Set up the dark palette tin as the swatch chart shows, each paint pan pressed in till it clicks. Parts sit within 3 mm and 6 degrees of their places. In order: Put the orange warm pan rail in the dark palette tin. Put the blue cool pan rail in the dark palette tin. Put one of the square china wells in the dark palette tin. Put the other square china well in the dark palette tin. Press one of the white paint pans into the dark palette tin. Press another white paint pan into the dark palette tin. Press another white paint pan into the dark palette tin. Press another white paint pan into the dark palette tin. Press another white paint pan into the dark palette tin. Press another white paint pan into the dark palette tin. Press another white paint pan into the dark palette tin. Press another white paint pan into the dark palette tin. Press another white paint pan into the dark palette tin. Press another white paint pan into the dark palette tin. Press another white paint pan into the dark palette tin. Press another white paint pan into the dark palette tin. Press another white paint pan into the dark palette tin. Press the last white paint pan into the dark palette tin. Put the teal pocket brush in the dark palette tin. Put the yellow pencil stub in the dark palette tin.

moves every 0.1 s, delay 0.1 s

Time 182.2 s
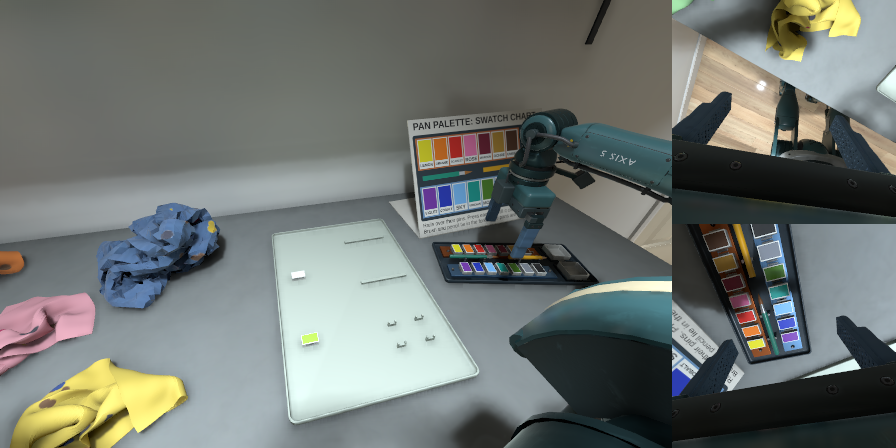C536 R587592367500600500496500400110e616538297 L422551259499600500587501549110e387494193 E470536

done
